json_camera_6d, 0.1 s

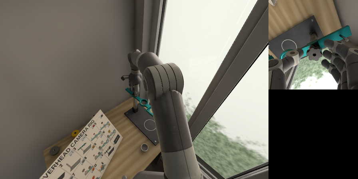R 9 14 856, 0 76 65, -18 -64 75, 49, tips 0 -37 176, 30 35 178, 0 35 178, -30 35 178. Base. Camera 830, 0 -76 -65
{"arm": {"position": [0.009, 0.014, 0.856], "rotation": [-0.984, 0.118, -0.135, -0.179, -0.641, 0.747], "gripper": 0.049, "thumb": [0.000, -0.037, 0.176], "index": [0.030, 0.035, 0.178], "middle": [0.000, 0.035, 0.178], "ring": [-0.030, 0.035, 0.178]}, "base": [0.000, 0.000, 0.000]}

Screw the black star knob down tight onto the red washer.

{"arm": {"position": [0.010, 0.014, 0.856], "rotation": [-0.808, 0.384, -0.446, -0.589, -0.527, 0.613], "gripper": 0.049, "thumb": [0.000, -0.037, 0.176], "index": [0.030, 0.034, 0.178], "middle": [0.000, 0.035, 0.178], "ring": [-0.030, 0.035, 0.178]}, "base": [0.000, 0.000, 0.000]}
